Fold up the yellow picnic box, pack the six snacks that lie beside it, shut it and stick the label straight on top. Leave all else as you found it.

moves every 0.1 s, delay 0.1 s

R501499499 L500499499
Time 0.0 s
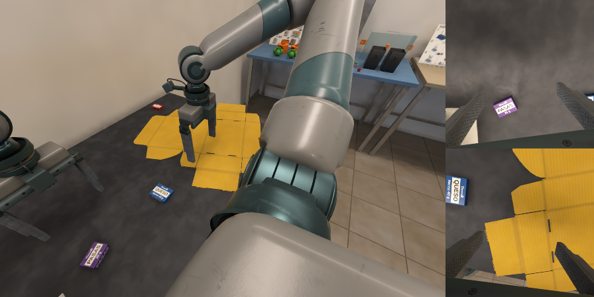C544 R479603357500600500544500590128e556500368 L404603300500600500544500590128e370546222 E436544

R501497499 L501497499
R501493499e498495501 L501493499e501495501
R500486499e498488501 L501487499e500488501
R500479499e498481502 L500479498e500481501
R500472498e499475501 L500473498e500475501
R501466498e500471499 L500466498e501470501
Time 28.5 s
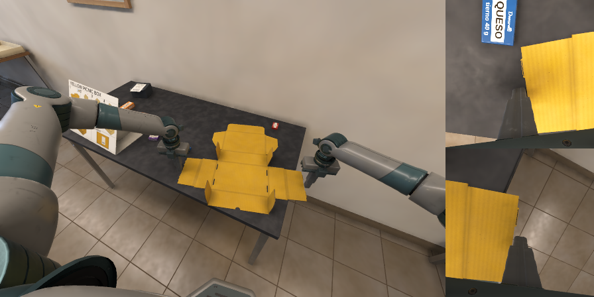C547 R593675356500600500599500484000e630589282 L444675380500600500599500485000e385561338 E515546

R494482500500500502500 L506482498500500498500
R490470501501500505500 L511470498499500495500
R481462502501500508500e504485502 L520461497499500492500e493484497
R471461504502500511500 L529461495498500489500e494485497
R459471506502500512500 L541470493498501488500e503492502
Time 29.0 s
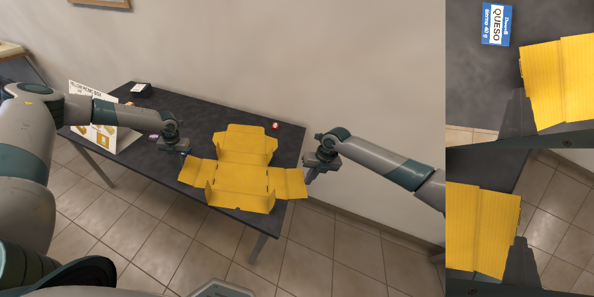C546 R590666357495600501599505484000e633585282 L447666379505600499599495485000e383557337 E515546

R449481507502500512500 L551480491498501488500e510499506
R441481509 L559479490e520498512
R438474509 L560473491e527491516
R438463509 L561462491e530483517
R437461507501500502500 L561462489e536483518
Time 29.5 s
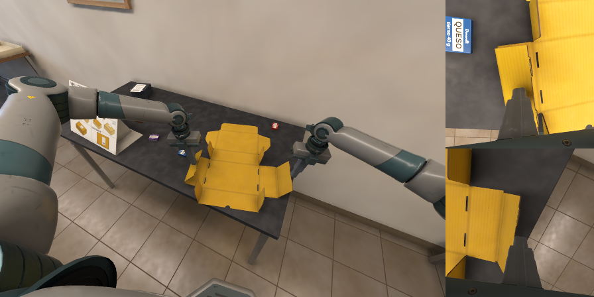C547 R569655360486599502598515484000e627583288 L468655376515599497598485485000e389553341 E515546

R436473507501500502500 L563472487500500498500e540491519
R436486508500500503500 L564487488e544498519
R439501509500500503500 L562501489499500497500e546505519
R447507508500500503500 L554508491
R473496503500500500500 L527496495500500500500
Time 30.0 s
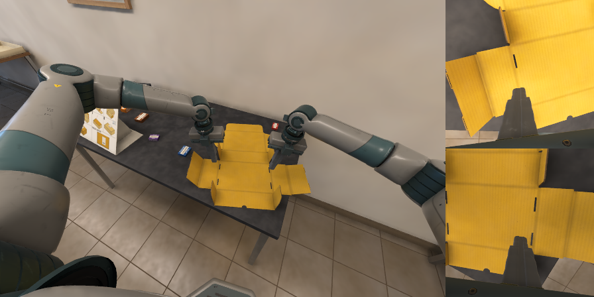C547 R545650364483598502597517484000e614583299 L492650372517598497597483485000e406551348 E515546

R501477498500500496500 L499477498501500504500
R524458494500500492500 L476458502502500508500
R531450489500500490512 L469450506502500510512
R523460471503500490500 L477460526502500509500e505475500
R510475451508500490521 L491475548501500508518e523488506
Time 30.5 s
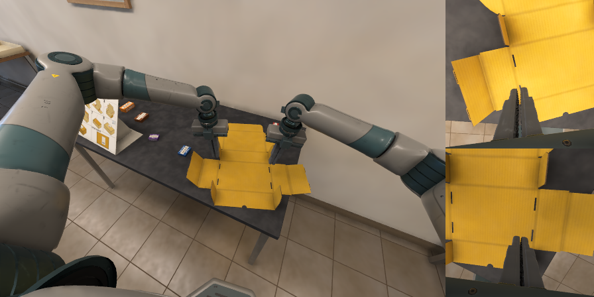C546 R549637362492600503598509484012e616575300 L487637375509600499598491485012e405543348 E515546

R499489434513500491500 L502488565501500506500e541498512
R494497427515501492513 L507495572500500506513
R492509429519501494500 L509507569499500504500
R491522436521501496510 L509522562497500501510
R491539449524501499500 L508540549494500499500
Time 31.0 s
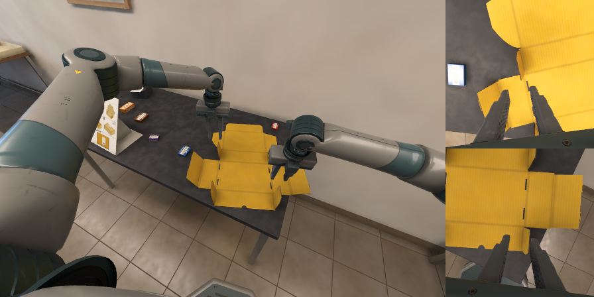C547 R548638336503597525599501484046e626579291 L489637401502600497599498485046e422546352 E515546

R491550463525501502500e509553466 L507551537492500497500
R493543476520500503500 L505545523493500497500
L503529511
R497509494
hold
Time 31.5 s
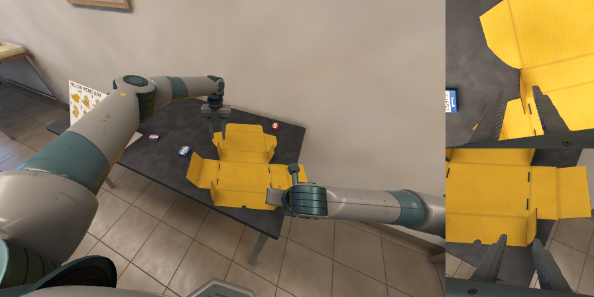C547 R545652326501588548599507485046e628593281 L490652411505599488599493485046e437561353 E515546

hold
hold
R524496506493498499483 L485499490502499500489
R547493514486496497468 L470497480503498500478e451486496
R567491522481494496500 L455496471504497500500e432481493
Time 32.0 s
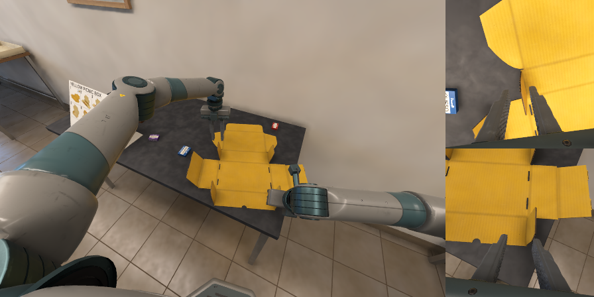C547 R551652328502590543599505486014e632589279 L487652409505599490599494486024e431559353 E515546

R571493526480494497495 L450495467504497499489e429481489
R569500534481496499500 L449496466504497499500
R565508541483498501500 L449496466504497500493
R562515547484499501500 L450497466504497500500
R559519550485500501491 L451499465503497500495
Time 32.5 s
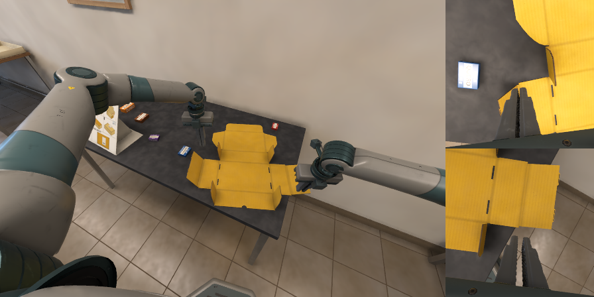C546 R578653342502598518600500491009e641576275 L468651397505600497599494489002e403553347 E515546

R558521551486500501500 L455505463503497499500e447497477
R555524549487500501500 L459512460501498498500e452500477
R547537544490500501500 L464519457500499497500
R535550536493500500500 L470524458500500497500
R516550523e471523522 L482533468499500495500
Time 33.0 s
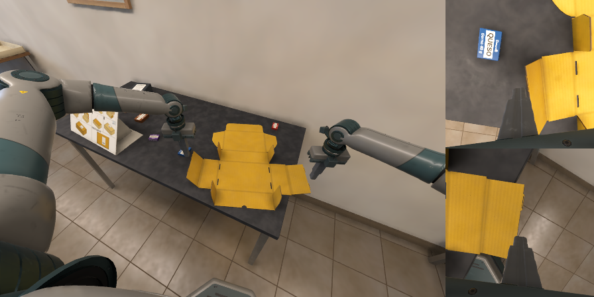C547 R598665361499600500600501491000e633579284 L452656382508600500599492492000e383552337 E515546

R501539512 L496539480499500493500
R492521504501500500500 L507540490499500493500
R489506501502500503500 L513534495
R488490500502500507500 L515523497500500497500
R485479500501500510500 L515512498
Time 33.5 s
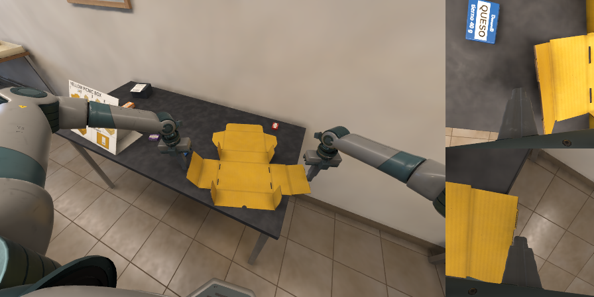C547 R597674364496600500600504491000e629583287 L453670377515599499598485492000e381561336 E515546

R479474501501500511500 L517502498
R472476501501499510500 L519497497e516499510
R465485501501500505500 L523493497500500502500
R463496502500500500500 L525493497500500504500
R468512502499500494500e478504518 L522502498501500507500
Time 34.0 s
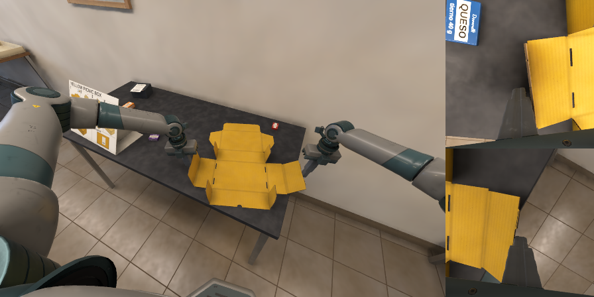C547 R587666365487599501599513491000e629582288 L460670376514599499599486492000e387560340 E515546

R477525501499500492500e475508520 L518512498501500509500
R482528500499499494500 L514516498
R488522500 L509512499500500504500
hold
hold
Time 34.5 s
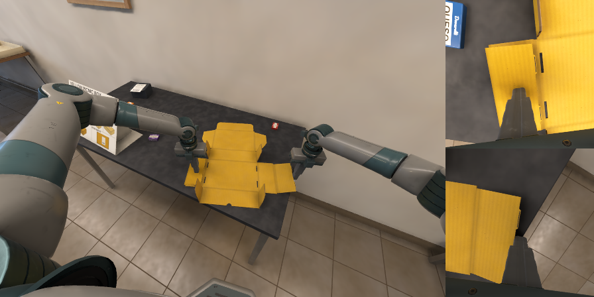C547 R581673366494600500599506491000e622584292 L465674376505600499600495492000e396561343 E515546

hold
hold
hold
R499500499500501499500 L500502499
R496498498 L500502499
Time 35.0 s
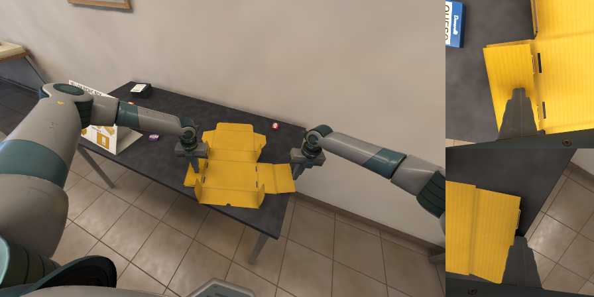C547 R581674366494600500599506491000e622584292 L465674376505600499600495492000e396561344 E515546

R492488498500501500500
R486478499500501502500 L500501499
R479471501501500504500
R474470502501500506500
R471474502501500507500
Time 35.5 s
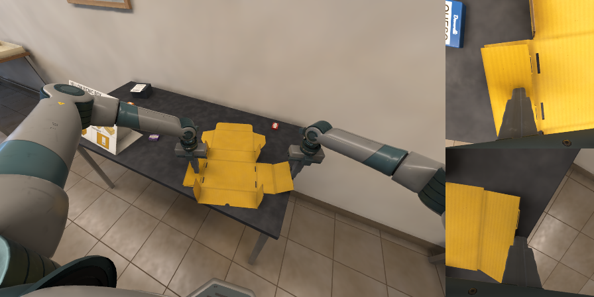C547 R576666366492600501599508490000e623582293 L465674376505600499600495492000e396562344 E515546

R470481502500500507500
R468487502500500506500
R466490502500500505500
R461483503
R457473503e481489518
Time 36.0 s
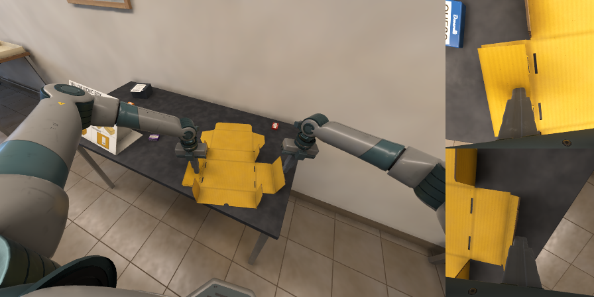C547 R564660367485599501598515490000e620581296 L465674376505600499600495492000e396562344 E515546

R449465504
R443465505
R438475505501500501500
R435488505501500502500
R438501505501500503500
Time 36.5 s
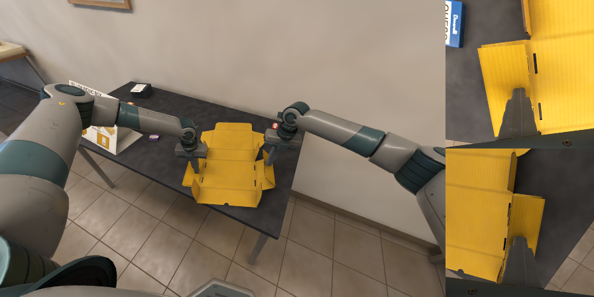C547 R542650370484599502598516490000e609577305 L465674376505600499600495492000e396562344 E515546

R446507504e463507518
R473496501500500500500
R501478499500500496500
R522458497499500493500
R526451496499500493500 L500497499
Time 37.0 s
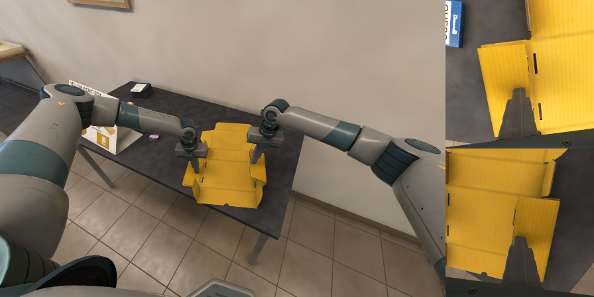C547 R532646370486599501599514490000e602574309 L465674376505600499600495492000e396562344 E515546

R502468499 L498488499501501500500
R474495501500500499500 L495477500500502500500
R456526502500499503500 L487467501500502501500
R455547502501500505500e468530507 L479461502500501502500
R464560502501500506500 L472460502500500503500
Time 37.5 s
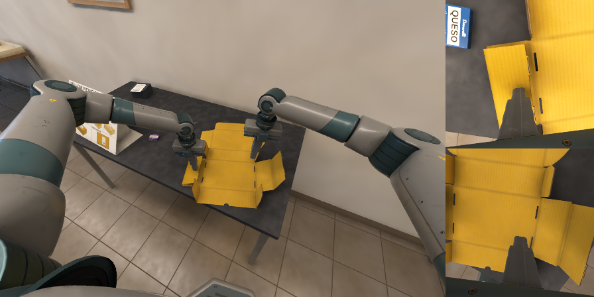C547 R525645371488599501599512490000e596574312 L462666376505600500599495490000e392557342 E515546

R473566501501500507500 L470459502501500505524
R482570500501500506500 L476460502e487476493
R490569499502500505500 L486462501500500503540
R495554499 L498472501500500501536
R499535499501500502500 L506482500
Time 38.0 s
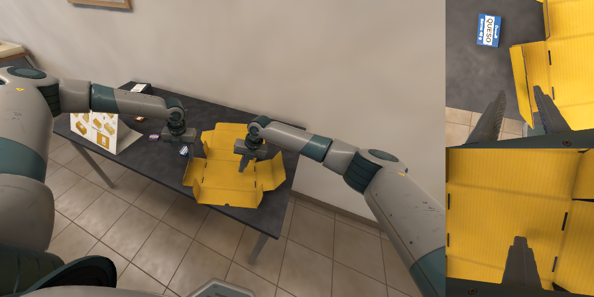C547 R517671371481598501598519490000e589590310 L453651377501600500600499490060e385548339 E515546

R500517499 L508491500
R501507499
hold
hold
hold
hold
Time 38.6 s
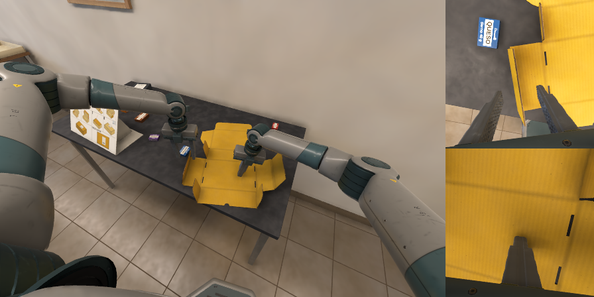C547 R517675372480598502597520490000e588592309 L455649378501600500600499490060e387547339 E515546

hold
L501499499
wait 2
R501502499 L499515498500500501496
R501503499 L497531498500500501488
L495541498
L494539500500500500492
L493528500500500501500e506515503
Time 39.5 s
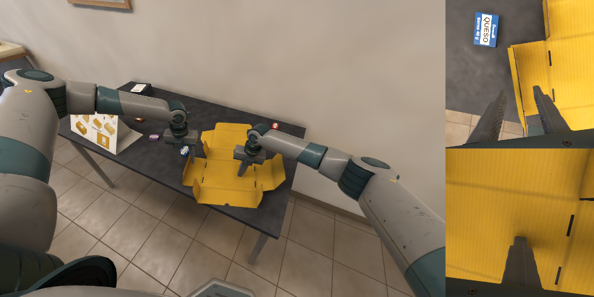C546 R517675372480598502597520490000e588593309 L454660378500600500600500490040e388553341 E515546

L493516500500500502460e506508503
L495507500e504503502
L496501500e502501501
L501490499e501495501
Re498500501 L504479498
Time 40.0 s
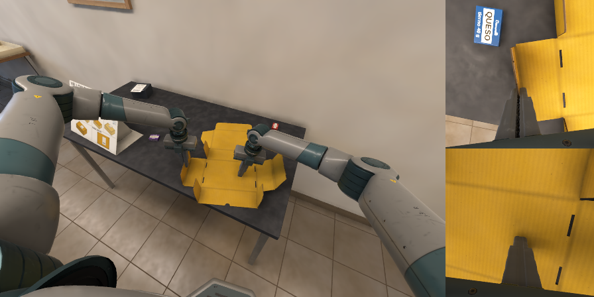C546 R517675372480598502597520490000e588593309 L452664378498600500599502490002e389555341 E515546

L510468498
L518461497
L527461496500500498500
L534463496500500497500
L539470495500501494500
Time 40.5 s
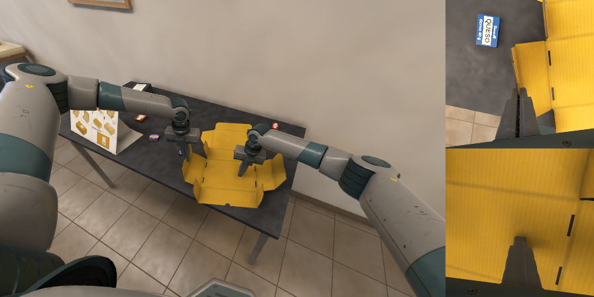C546 R517675372480598502598520490000e588592310 L458651378497600500599503490002e391547342 E515546

L541477495500501491500
L536486495499501489500
L529493496499500488500
L518498497
L507501498
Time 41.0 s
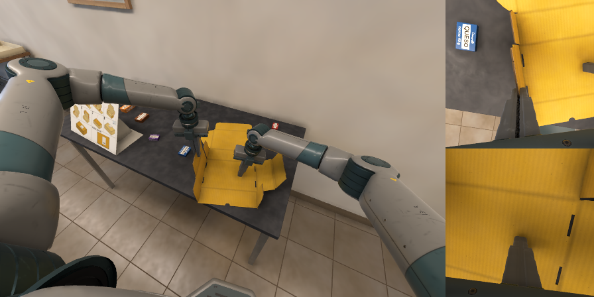C546 R517675372480598502597520490000e588592310 L470644376508600499599492490002e393547343 E515546

L488506500
L470511502500500498512e477506488
L458520503e474509486
R501499499 L457525503501500500524e475511486
R504477498500500498500 L468509502501500506500
